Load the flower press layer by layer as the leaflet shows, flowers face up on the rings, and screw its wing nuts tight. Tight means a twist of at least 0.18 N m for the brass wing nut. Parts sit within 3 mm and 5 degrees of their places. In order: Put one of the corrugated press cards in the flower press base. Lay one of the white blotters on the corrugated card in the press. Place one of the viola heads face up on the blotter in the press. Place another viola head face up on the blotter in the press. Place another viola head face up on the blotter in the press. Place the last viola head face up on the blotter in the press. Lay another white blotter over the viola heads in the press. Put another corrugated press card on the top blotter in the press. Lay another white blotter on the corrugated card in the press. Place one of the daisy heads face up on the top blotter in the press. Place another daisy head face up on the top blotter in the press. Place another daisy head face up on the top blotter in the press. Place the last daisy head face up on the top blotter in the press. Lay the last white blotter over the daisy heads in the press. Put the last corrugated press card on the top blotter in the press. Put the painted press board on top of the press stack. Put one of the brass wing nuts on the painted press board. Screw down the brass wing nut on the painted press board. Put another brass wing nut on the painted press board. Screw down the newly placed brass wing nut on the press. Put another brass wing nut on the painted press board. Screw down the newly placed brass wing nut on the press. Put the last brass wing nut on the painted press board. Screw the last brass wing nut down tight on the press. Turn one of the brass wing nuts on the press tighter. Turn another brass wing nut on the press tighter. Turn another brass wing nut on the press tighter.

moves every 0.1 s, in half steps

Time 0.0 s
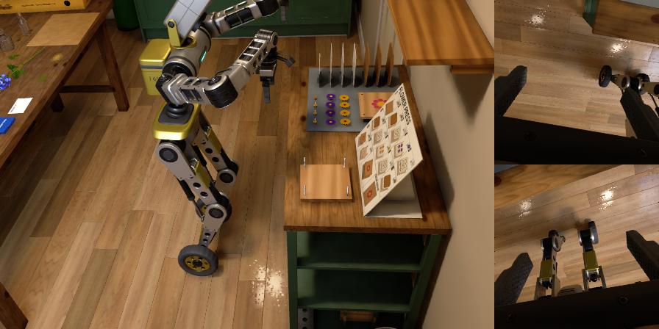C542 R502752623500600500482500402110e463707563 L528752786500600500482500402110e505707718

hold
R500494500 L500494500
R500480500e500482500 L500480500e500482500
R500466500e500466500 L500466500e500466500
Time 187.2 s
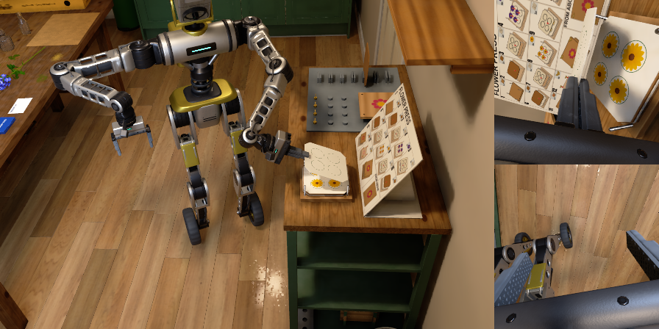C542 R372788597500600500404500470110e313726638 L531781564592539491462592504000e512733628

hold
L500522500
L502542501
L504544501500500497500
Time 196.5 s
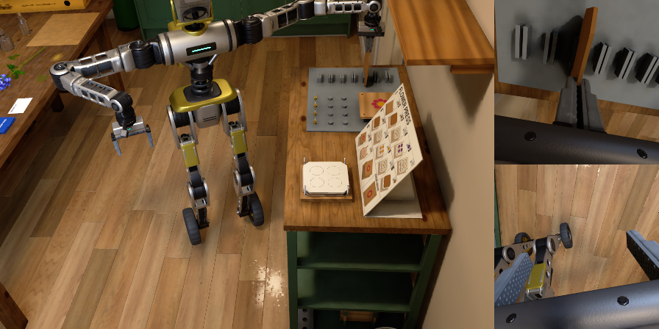C542 R372788597500600500404500470110e313726638 L616777730497600501401497514003e547727744

L498436496
L494428466
L490440434
L487464407500500500500
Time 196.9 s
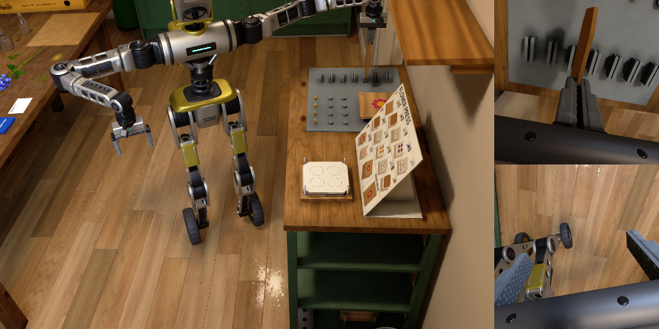C542 R372788597500600500404500470110e313726638 L615764723497600500401497514003e549724742

L484486395
L484494389
L482496388
L478494390
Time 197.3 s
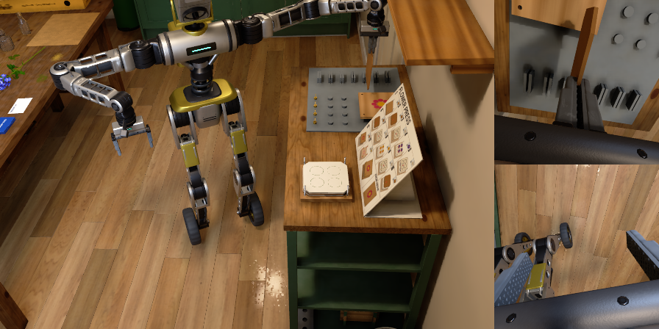C542 R372788597500600500404500470110e313726638 L611761697497600501401497513003e553724735

L473492390
L467490393
L461490394
L457490396
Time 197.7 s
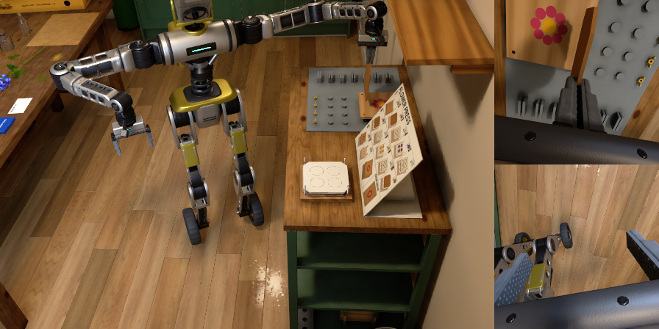C542 R372788597500600500404500470110e313726638 L603759673498600500401498513003e557724726

L455490399500500497500
L452492402500500494500
L448492404498500490500
L443496407497500482500
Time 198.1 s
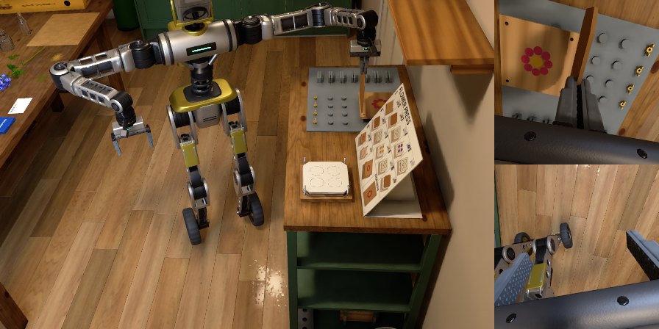C542 R372788597500600500404500470110e313726638 L594757654502600500401502513003e561724715

L436498412497500476500
L433502415495500472500
L432504416495500469500
Re499500502 L431508418496498468500e504498440
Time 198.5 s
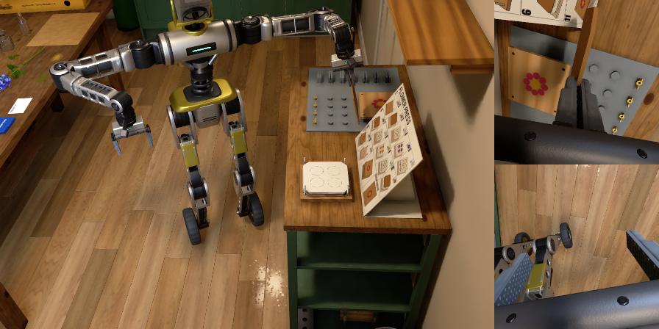C542 R372788597500600500404500470110e313726638 L578758633526597497404526513003e562724706

L434512417496498468500
L435512416495500469500
L434516417495500469500
L435518416496500468500
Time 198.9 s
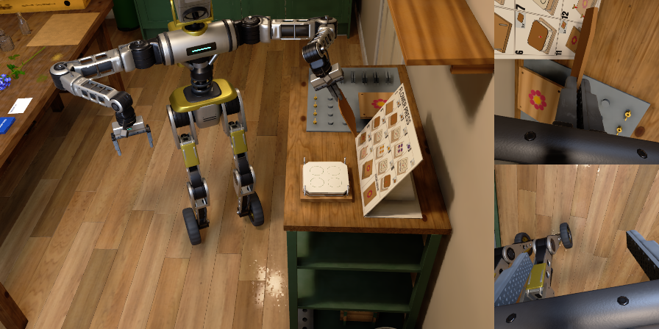C542 R372788597500600500404500470110e313726638 L564761615548587495413549510003e562725688

L436520414496500468500
L438522416496498468500e463504390
L438524416496498468500e453494392
Re501500498 L439524414496500468500e440480391
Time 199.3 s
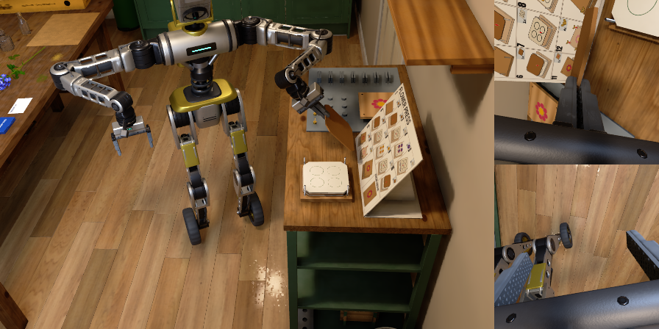C542 R372788597500600500404500470110e313726638 L550766596568573494428569508003e554726664

L442528414496500468500e428470397
L445528414496500468500e412484397
L446530412496500468500e404510406
L449534412496500468500e392530414
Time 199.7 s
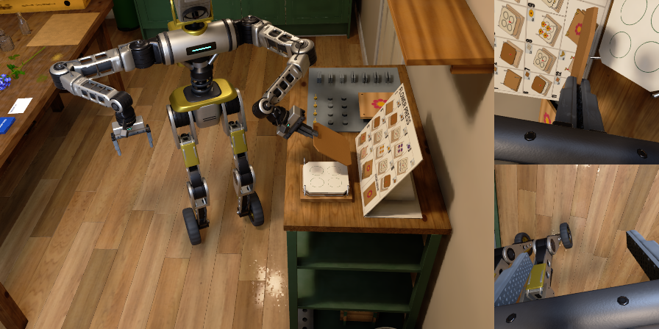C542 R372788597500600500404500470110e313725638 L539772577584553492447585506003e535724641

L451538416495500469500
L460540432497502476500
L474538454499502483500
L490528478
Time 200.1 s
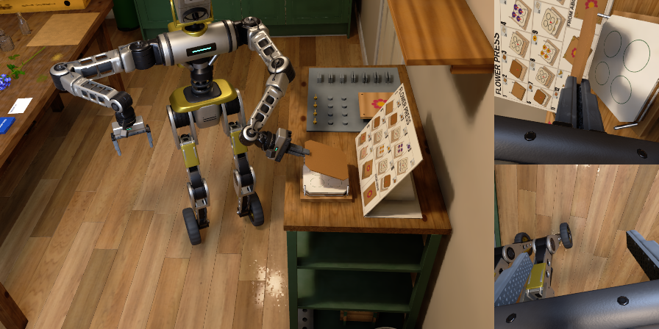C542 R372788597500600500404500470110e313726638 L531780564592538491462592504003e514733629

hold
L502504501500500500500
L502502501
hold
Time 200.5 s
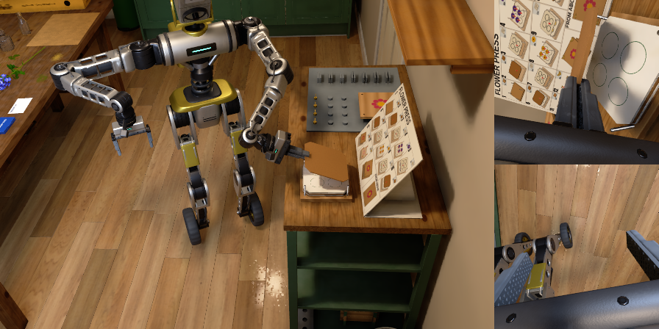C542 R372788597500600500404500470110e313726638 L531781564592538491462593503003e512734629

Re501488498 L500504500
L502520501
L503538500
L506542500
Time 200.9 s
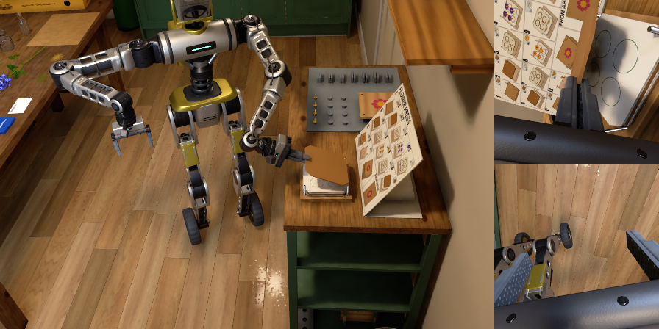C542 R372788597500600500404500470110e313725637 L532786564592538491462593504003e511736629

L507532498
L506524500
L506516500
L503508500
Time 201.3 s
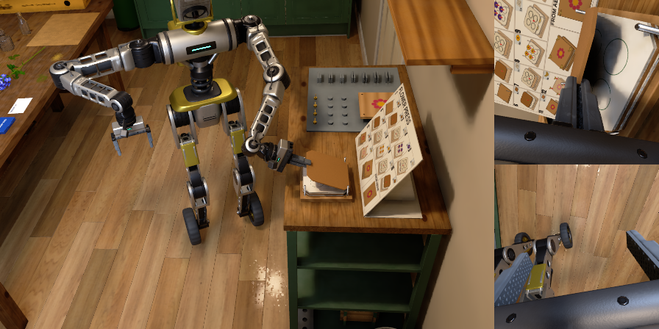C542 R372788597500600500404500470110e313725637 L533790564592538491462593504003e509740629

hold
L500500500
hold
L500500500500500500540
L502500501500500500540
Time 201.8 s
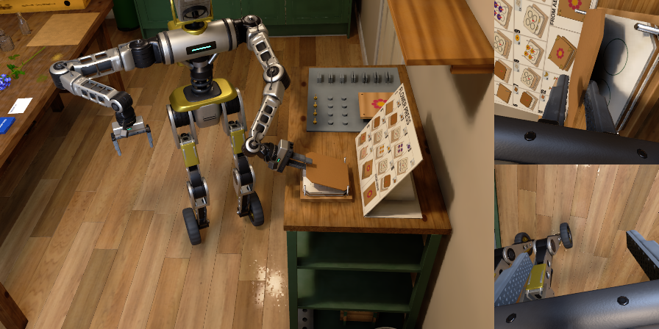C542 R372788597500600500404500470110e313725637 L533791564592538491462593504020e509740629

L502500501500500500540
L500500500500500500540
L498500499500500500540
L500500500500500500518
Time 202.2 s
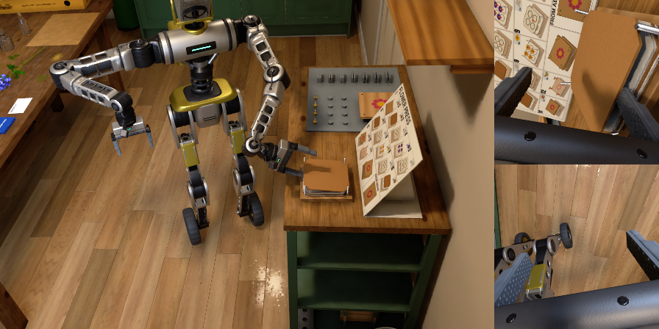C542 R372788597500600500404500470110e313725637 L533791564592538491462593504102e509740629

L500500500
hold
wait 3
L492500501
L483498501
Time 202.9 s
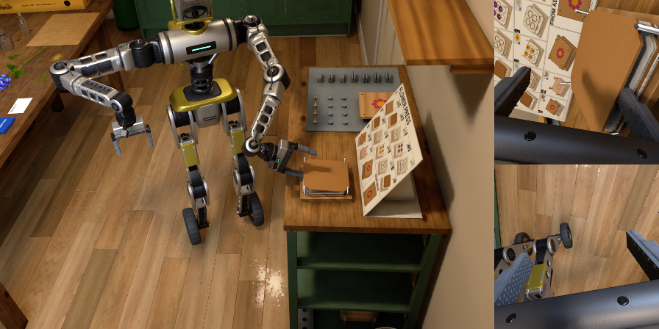C542 R372788597500600500404500470110e313725637 L533791564592538491462593504102e509740629

L477498502
L480498502
L489500501
hold
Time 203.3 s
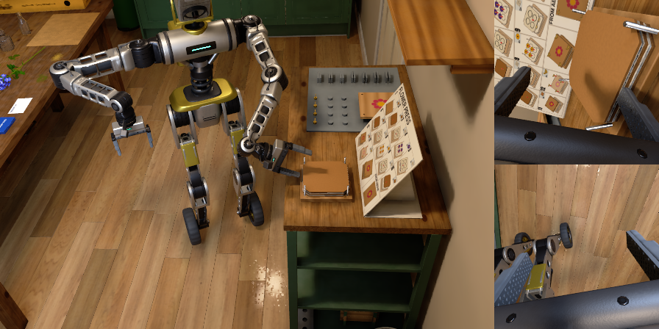C542 R372788597500600500404500470110e313725637 L529790564592538491462593504102e507740628

hold
L496476502
L492450501
L492440501
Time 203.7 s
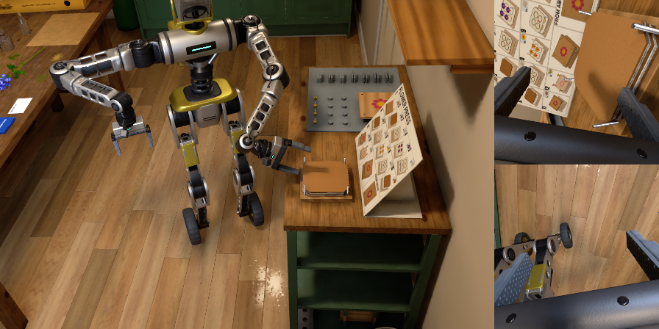C542 R372788597500600500404500470110e313725637 L528785564592538491462593504102e509737628

L493448502
L494468500e503476497
hold
hold
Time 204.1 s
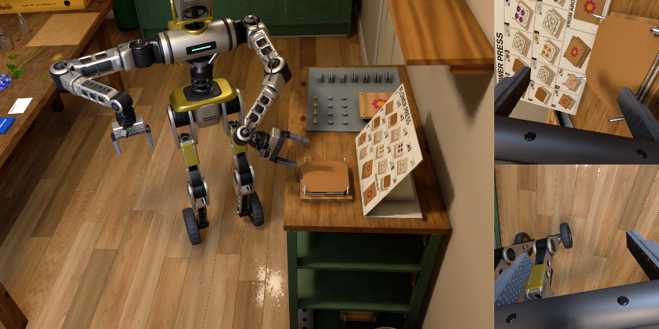C542 R372788597500600500404500470110e313725637 L527778564592538491462593504102e510732628

hold
hold
L500500500
B500500496
B500500485
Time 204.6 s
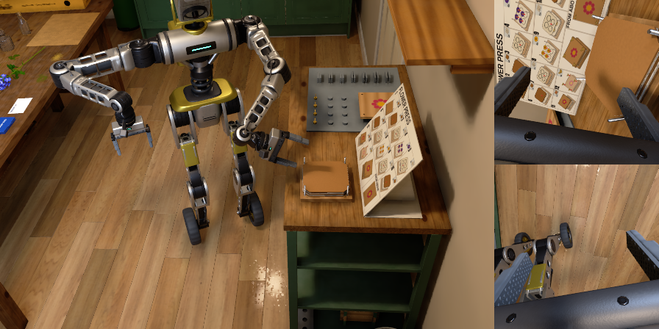C542 R372788598500600500404500471110e313725638 L526778564592538490462593504102e510732628

B500500469
R497500500 B500500454
L496498499 B500500442
R499500502 B500500434
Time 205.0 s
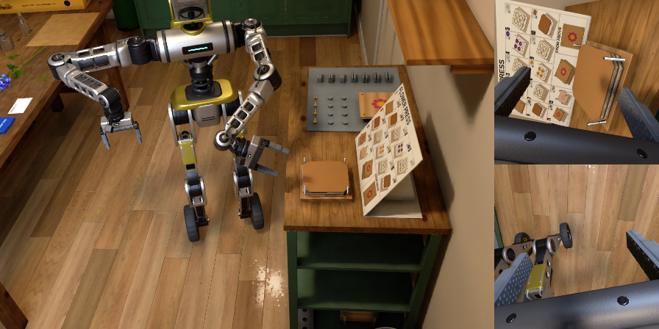C542 R358788608500600500401500486110e306725654 L505778551590538477463593510102e501732618

L498500499 B500500431
R499500502 B500500433
B500500438
B500500447
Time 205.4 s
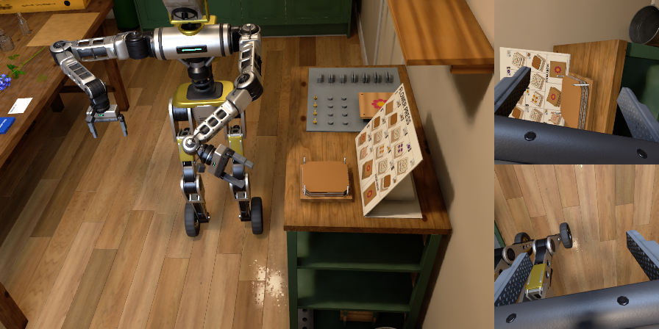C542 R342788624500600500400500505110e301725680 L475778539583538460466593516102e484733606

B500500460
R501500498 B500500476
R503500497 L504500501 B501500492
B507500500
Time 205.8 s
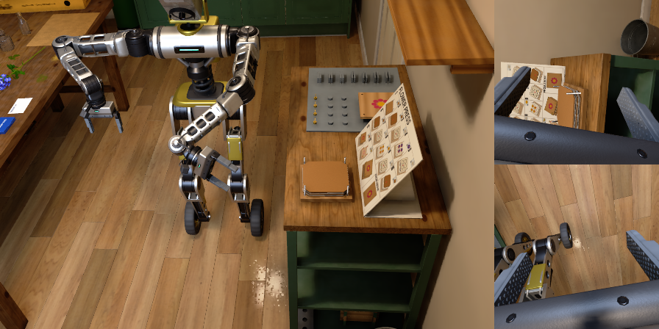C542 R338788629500600500401500511110e300725690 L466778537581538455467593518102e476732602

B518500502
B530500501
B540500501
B548500501
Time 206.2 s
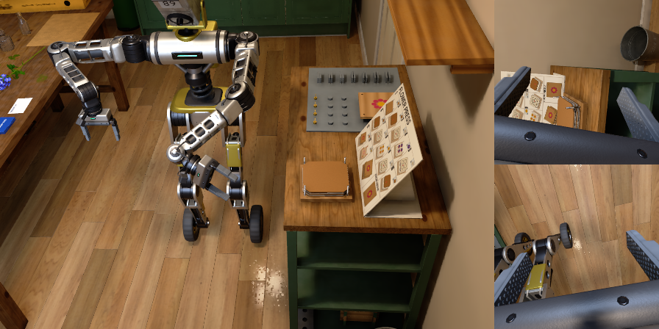C542 R337788615500600500401500511110e299725678 L466778523581538455467593518102e476732590

L501502498 B555500501
B561500502
B565500502
B567500502
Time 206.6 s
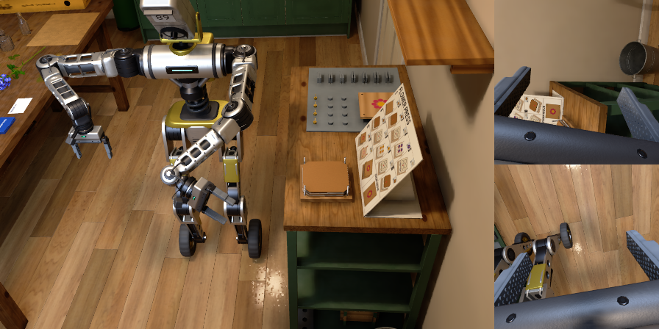C542 R335788587500600500401500510110e296725652 L464778496581538456467593518102e474732565

B566500502
B563500502
B559500502
B554500501
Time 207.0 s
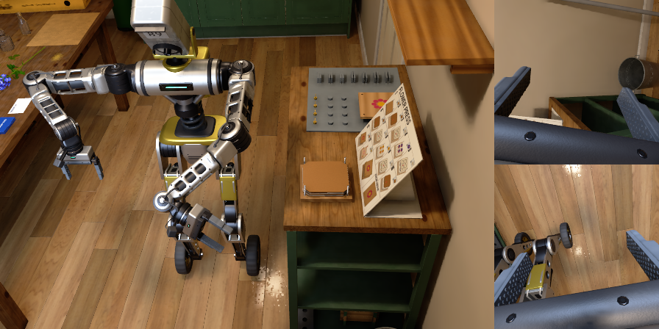C542 R332788560500600500400500510110e293725623 L462778470581538456467592518102e471732538

B546500501
B537500501
B527500501
B516500501
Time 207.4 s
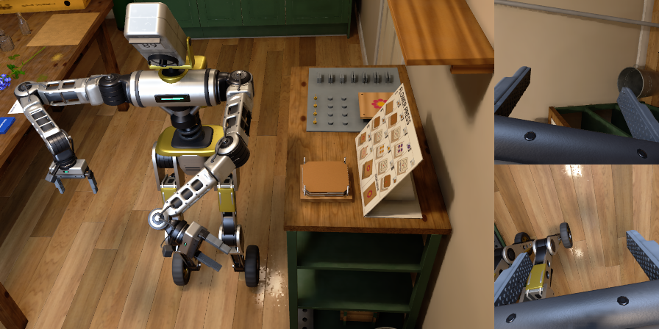C542 R331788545500600500400500510110e292725606 L461778455582538456467592518102e470732521

hold
B500500505
B499500512
B500500520
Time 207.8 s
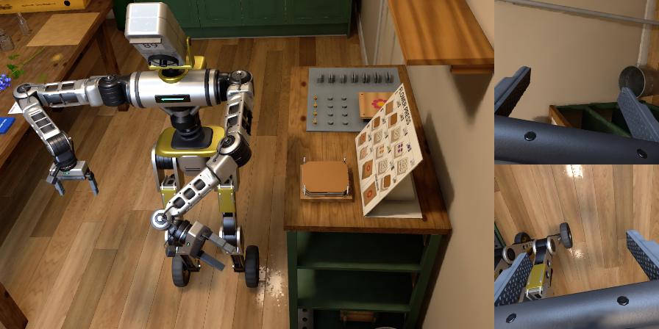C542 R332788543500600500400500507110e292725602 L464778456583538458466593517102e471732520

B500500527
R501500498 L502500501 B500500534
B501500541
L503500500 B501500548
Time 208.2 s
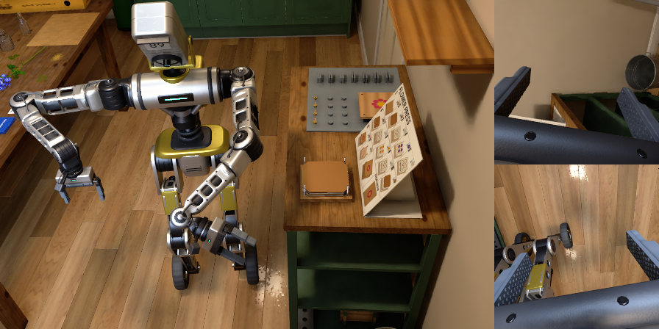C542 R341788533500600500400500496110e293725589 L481778461587538468464593513102e481732526

R501500498 B500500554
B500500559
B500500564
L500500500500498500500 B500500569
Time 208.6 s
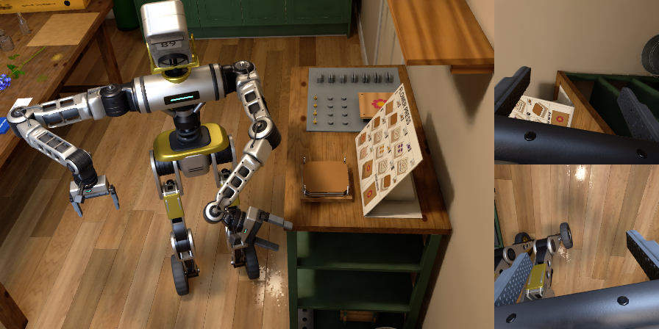C542 R357788519500600500402500478110e299725566 L508778475591538484463593506102e495732537

B500500574
L502500501 B500500577
B500500579
B500500581
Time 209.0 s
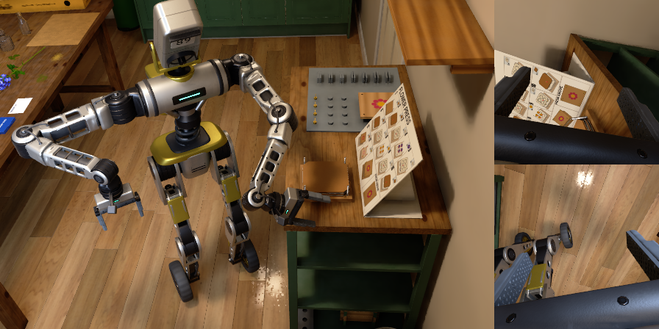C542 R380788506500600500410500456110e313725539 L538778499592538507462593497102e510732556

B500500583
R502500501 B500500584
B500500584
B500500583
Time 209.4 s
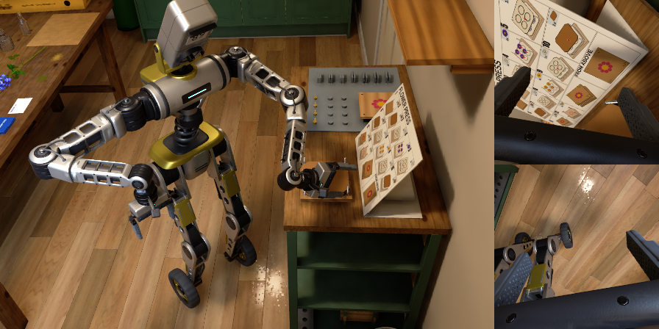C542 R408788499500600500424500434110e334725514 L563778531588538530464593488102e521732579

R500500500 B500500581
B500500579
B500500577
B500500574
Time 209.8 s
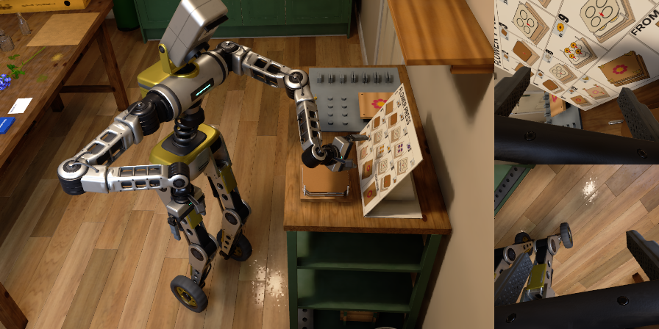C542 R435788499500600500442500418110e360725495 L577778567578538549468593480102e526732604

B500500570
B500500565
B500500560
R498500499 L498500499 B500500554
